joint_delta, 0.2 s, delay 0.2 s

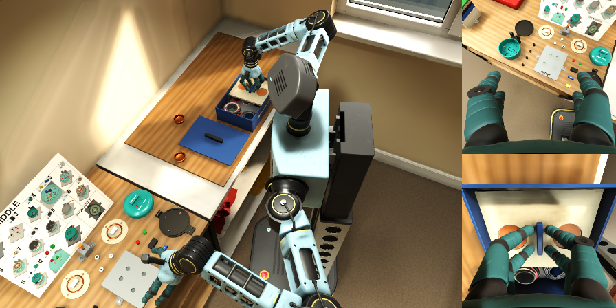R joints 61 116 -89 113 -88 63 17, 256 -537 91, -1 0 -100, -94 34 0, 16, tips 19 -15 132, 19 17 131, -19 17 131, -19 -16 132. L joints 84 115 -67 136 -94 67 -60, 402 417 312, 61 5 -79, 9 -100 0, 112, tips 19 66 131, 19 -66 131, -19 -66 131, -19 66 131. Torso joints 717. Base. Camera 82 680 1316, 14 -56 -82, -99 -15 -7

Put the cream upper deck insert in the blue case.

R502507513507505517501501t500500499i500500500m500500499r500500499 L500500500500501500500500 B500500500
